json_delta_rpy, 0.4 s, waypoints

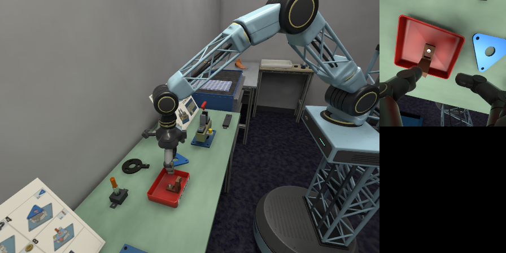R 777 319 986, 0 -1 -100, 13 -99 1, 57, tips 0 -49 175, 30 124 157, 0 31 160, -30 124 157. Camera 573 858 1511, 19 -82 -53, -98 -20 -4

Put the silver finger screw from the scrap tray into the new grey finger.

{"arm": {"position": {"x": 10.5, "y": 40.2, "z": -29.6}, "rotation": {"roll": 0.1, "pitch": -0.5, "yaw": -14.7}, "grip": 0.20, "thumb": {"thumb_x": 0.0, "thumb_y": 17.9, "thumb_z": -16.9}, "index": {"index_x": 0.0, "index_y": 0.1, "index_z": -0.1}, "middle": {"middle_x": 0.0, "middle_y": -10.3, "middle_z": -0.4}, "ring": {"ring_x": 0.0, "ring_y": -0.3, "ring_z": 0.5}}}
